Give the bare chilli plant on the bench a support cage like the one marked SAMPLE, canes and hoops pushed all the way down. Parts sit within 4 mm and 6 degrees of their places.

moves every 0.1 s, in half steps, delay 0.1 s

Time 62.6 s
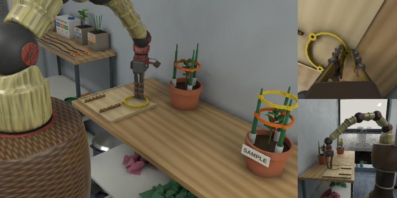C526 R493661605500600500532500595017e457528526

R525408474499536501500
R538398465499554501500
R547394454496568501500e518452467
R547392445496574501500
R547390442496576501500
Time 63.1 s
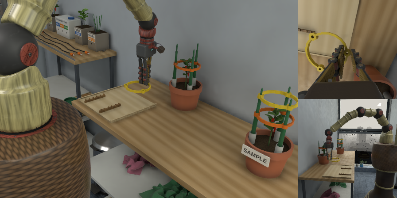C526 R501637598500600500568501573017e460511516

R545386442496574501500
R545388442496574501500
R547390442496574501500
R549390444497576500500
R550394448497576500500
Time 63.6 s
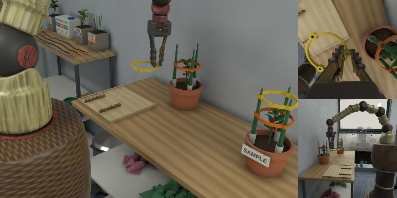C526 R513609584498600499599502516017e462494503

R551402452497576500500
R555412460497574500500
R559422467497574500500
R563438477499576499500
R564452487499576499500
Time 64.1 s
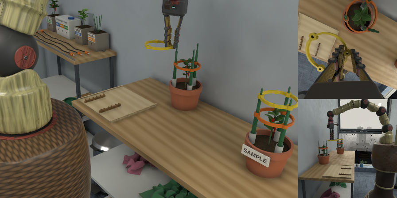C526 R527587574498600499587502451017e466487496

R571470500500574497500
R573488511501574499500
R574508524501570499500
R570522531501562499500
R556526528503548497500
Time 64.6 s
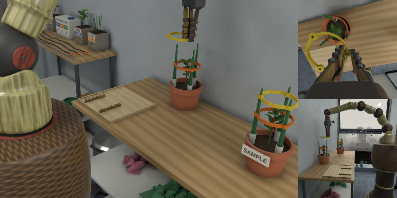C526 R546584577498600500540501408017e478499502

R539520521503532497500
R518506508503516497500
hold
hold
R497496497
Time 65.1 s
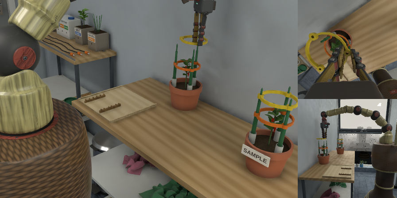C526 R553588581499600501521502402017e481504504

R499498499500500500500
R490504493
R479508484
R475512479
R478512482
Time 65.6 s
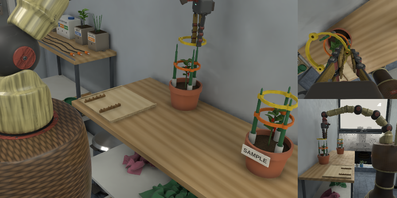C526 R550590580499600501521501402017e479501502

R489516488
R497520494
R499522496500500500500
R497522494
R496524493
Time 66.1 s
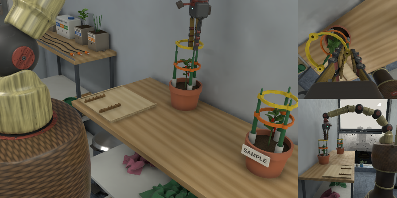C526 R549592579500600502521502402017e478501502

hold
hold
R496534493497500500500
R495546491
R492558491496500501500
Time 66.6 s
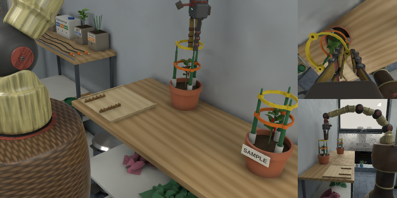C526 R548594579501600502521502402017e478502502

R492560491496502501500
R493546493
R492544491496500501500
R492540491
hold
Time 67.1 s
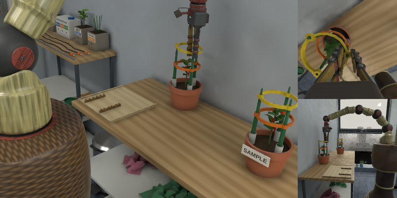C526 R548602578502600501521501402018e479504503

hold
hold
R496508493
R499498496499500501512
R500496497
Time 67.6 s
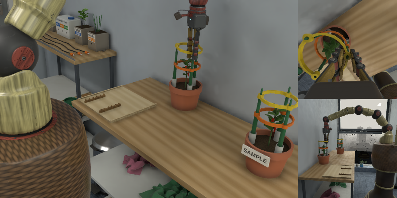C526 R548603578501600500521500402016e479505504

hold
hold
hold
hold
R499492496
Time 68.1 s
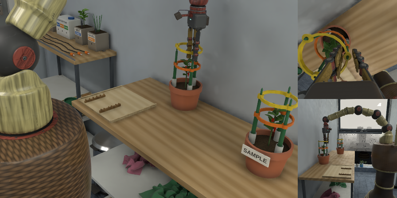C526 R548603579501600500521500402029e479505504

R499478496
R499460496
R500448497
R499452496
R499470496
